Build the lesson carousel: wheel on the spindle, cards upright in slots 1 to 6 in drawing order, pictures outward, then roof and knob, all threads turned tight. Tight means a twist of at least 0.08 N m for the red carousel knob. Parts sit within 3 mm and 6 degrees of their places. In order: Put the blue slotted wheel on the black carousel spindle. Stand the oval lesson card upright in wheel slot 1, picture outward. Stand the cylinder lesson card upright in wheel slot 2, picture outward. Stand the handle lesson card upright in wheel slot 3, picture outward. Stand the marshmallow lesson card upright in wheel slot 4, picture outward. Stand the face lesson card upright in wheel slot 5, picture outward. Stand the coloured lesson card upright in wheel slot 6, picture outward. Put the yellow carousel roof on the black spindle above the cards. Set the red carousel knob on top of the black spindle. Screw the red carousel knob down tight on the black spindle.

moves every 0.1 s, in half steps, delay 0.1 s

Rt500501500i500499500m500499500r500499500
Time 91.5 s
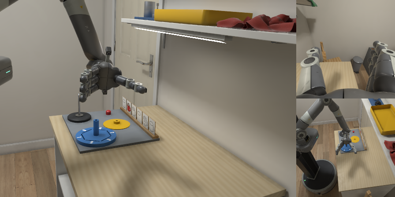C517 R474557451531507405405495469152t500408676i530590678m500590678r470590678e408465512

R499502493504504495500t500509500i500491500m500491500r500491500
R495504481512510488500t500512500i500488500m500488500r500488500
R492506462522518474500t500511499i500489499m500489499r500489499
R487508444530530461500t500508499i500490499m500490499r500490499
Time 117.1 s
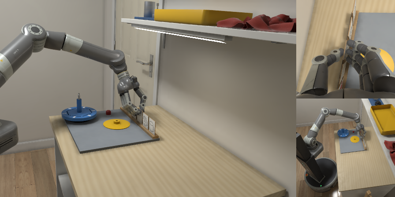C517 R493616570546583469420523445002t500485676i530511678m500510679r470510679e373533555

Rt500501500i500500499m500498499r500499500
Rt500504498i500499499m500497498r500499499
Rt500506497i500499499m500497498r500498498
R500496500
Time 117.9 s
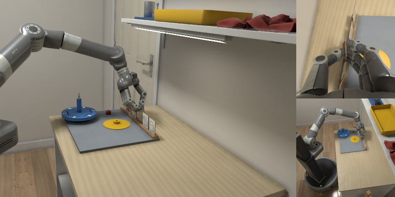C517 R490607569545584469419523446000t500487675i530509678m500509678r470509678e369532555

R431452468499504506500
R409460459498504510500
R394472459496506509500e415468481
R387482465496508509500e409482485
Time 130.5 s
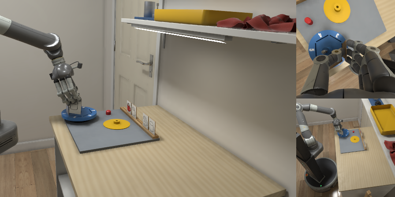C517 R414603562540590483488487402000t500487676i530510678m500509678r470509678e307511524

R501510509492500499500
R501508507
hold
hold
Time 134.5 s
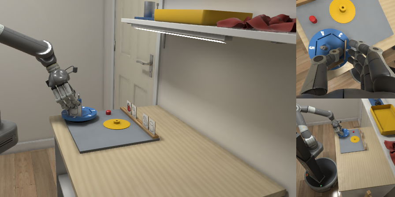C517 R413609563549586491495492400009t500483676i530515678m500515678r470515678e300514521

Rt500506500i500495500m500495500r500495500
Rt500506500i500495500m500494500r500495500
Rt500506500i500495500m500495500r500495500
Rt500501500i500495500m500495500r500495500
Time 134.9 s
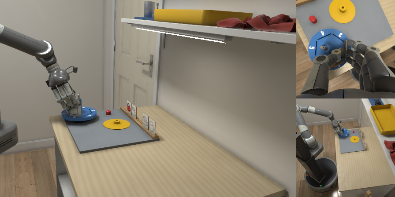C517 R413609563549586491495492400000t500488677i530511679m500511679r470510678e300514521

Rt500504498i500499499m500498499r500500499
Rt500505497i500499498m500498498r500500499
Rt500504498i500500499m500499499
Rt500501500i500499500m500499500r500499500
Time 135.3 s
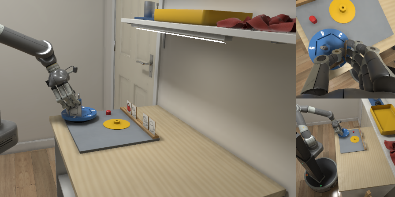C517 R413609563549586491495492400000t500488676i530511678m500511678r470510678e300514521

Rt500498501i500500501m500500501r500500501
Rt500497501i500501501m500501501r500501501
Rt500495500i500503500m500503500r500503500
Rt500495500i500504500m500504500r500504500
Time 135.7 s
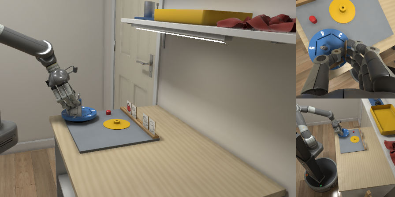C517 R413609563549586491495492400005t500484677i530513679m500513679r470511678e300514521

Rt500494499i500506499m500506499r500507499
Rt500496499r500505500
Rt500498499i500502499m500502499
hold
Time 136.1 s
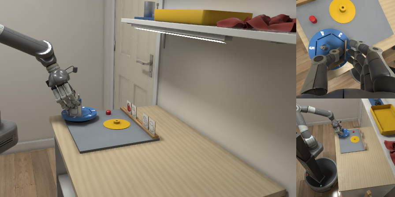C517 R413609563549586491495492400014t500480676i530517678m500517678r470517678e300514521

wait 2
Rt500505500i500496500m500495500r500495500
hold
Rt500505500i500496500m500495500r500494500
Rt500505500i500495500m500494500r500494500
Rt500505500m500494500r500494500
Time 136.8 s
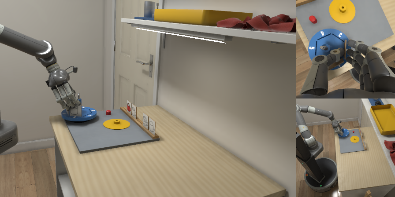C517 R413609563549586491495492400003t500485676i530513678m500511678r470511678e300514521

Rt500505500i500495500
Rt500501499i500501500m500498499r500499499
Rt500504498i500499499m500497498r500498499
hold
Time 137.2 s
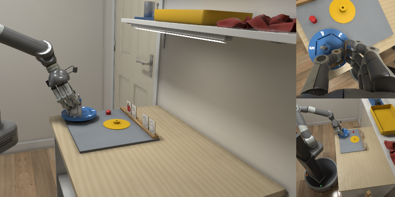C517 R413609563549586491495492400000t500486677i530511678m500510679r470508678e300514521

Rt500505498i500498499
Rr500498499
hold
hold
R501500498
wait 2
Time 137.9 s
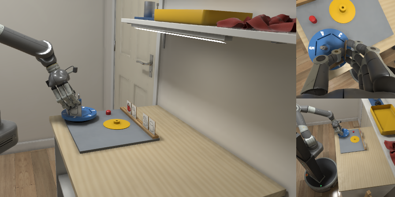C517 R413609563549586491495492400000t500487676i530510678m500510678r470508678e300514521

hold
hold
R499500497
hold
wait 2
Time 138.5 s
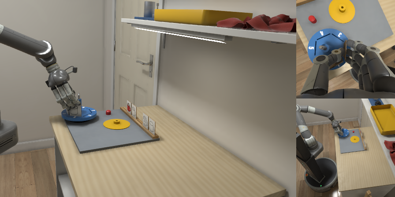C517 R413609563549586491495492400000t500487676i530510678m500510678r470508678e300514520

Rt500502499i500499500m500498500r500499500
Rt500499500i500499500m500499500r500499500
Rt500498500i500502500m500502500r500502500
Rt500497500i500503500m500503500r500503500
Rt500496500i500505500m500505500r500505500
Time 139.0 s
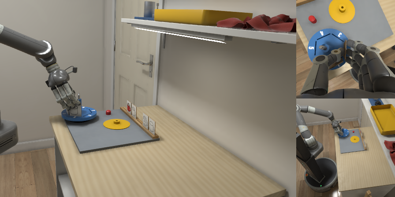C517 R412609563549586491495492400003t500485676i530512678m500511679r470509678e300514520

Rt500495500i500505500m500506500r500508500
Rt500497500
hold
hold
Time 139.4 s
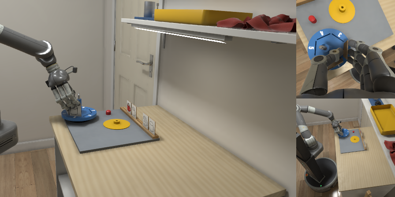C517 R412609563549586491495492400013t500481676i530517678m500517679r470517678e300514520

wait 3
Rt500506500i500496501m500494500r500495500
hold
R502498501t500506500i500495500m500493500r500495500
Rt500506499i500494499m500493499r500494499
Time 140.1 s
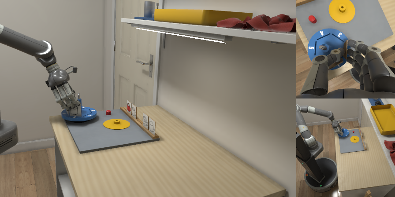C517 R413609563549586491495492400003t500486676i530513679m500512679r470513678e300514520

R500500500t500505500i500494500r500495500
Rt500502499i500499500m500498499r500499500
Rt500505498i500499499m500497498r500500499
hold
